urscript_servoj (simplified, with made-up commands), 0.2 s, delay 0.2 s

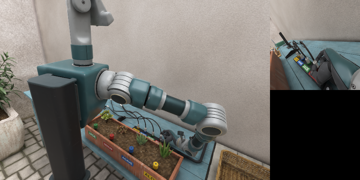R joints 31 78 -94 80 27 53 90, 351 -316 51, -3 86 -51, 99 10 11, 0, tips 20 37 104, 18 59 107, 7 45 63, -10 44 56, -22 42 51. Torso joints 790. Base. Camera -374 -347 690, 88 27 -40, 32 -95 6
servoj([0.5473, 1.3547, -1.6417, 1.4000, 0.4735, 0.9293, 1.5696])
rq_move(255)
set_thumb([0.020, 0.037, 0.104])
set_index([0.018, 0.059, 0.107])
set_middle([0.007, 0.045, 0.063])
set_ring([-0.010, 0.044, 0.056])
set_little([-0.022, 0.042, 0.051])
set_torso([0.790])
set_base([0.000, 0.000, 0.0000])

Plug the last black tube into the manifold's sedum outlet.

servoj([0.5100, 1.3183, -1.6506, 1.3406, 0.4919, 0.9612, 1.5413])
set_thumb([0.021, 0.059, 0.089])
set_index([0.024, 0.034, 0.090])
set_torso([0.789])
set_base([0.000, 0.000, 0.0002])
